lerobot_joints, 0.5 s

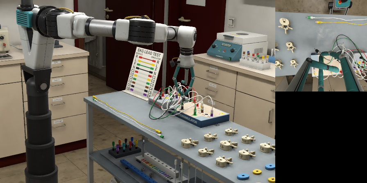R joints 93 70 -102 103 91 -74 -24, 558 -425 173, 8 10 -99, 56 82 13, 33, tips 0 53 154, 7 3 199, -7 3 199. Torso joints 490. Base. Camera -838 -1829 763, 60 75 -28, 79 -62 2
{"j1.pos": 93.3, "j2.pos": 70.0, "j3.pos": -101.8, "j4.pos": 102.5, "j5.pos": 91.1, "j6.pos": -74.0, "j7.pos": -23.7, "grip.pos": 19, "thumb_x.pos": 0.0, "thumb_y.pos": 53.3, "thumb_z.pos": 154.0, "index_x.pos": 7.2, "index_y.pos": 2.9, "index_z.pos": 199.0, "middle_x.pos": -6.9, "middle_y.pos": 2.7, "middle_z.pos": 199.2, "t1.pos": 490.1, "forward.pos": 0.0, "left.pos": 0.0, "turn_left.pos": 0.0}

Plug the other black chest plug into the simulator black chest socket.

{"j1.pos": 86.5, "j2.pos": 73.2, "j3.pos": -95.4, "j4.pos": 88.3, "j5.pos": 114.2, "j6.pos": -47.4, "j7.pos": -41.6, "grip.pos": 10, "thumb_x.pos": 0.0, "thumb_y.pos": 53.1, "thumb_z.pos": 154.1, "index_x.pos": -3.8, "index_y.pos": 1.8, "index_z.pos": 195.5, "middle_x.pos": 3.6, "middle_y.pos": 1.3, "middle_z.pos": 195.5, "t1.pos": 489.2, "forward.pos": 0.0, "left.pos": 0.1, "turn_left.pos": 0.0}
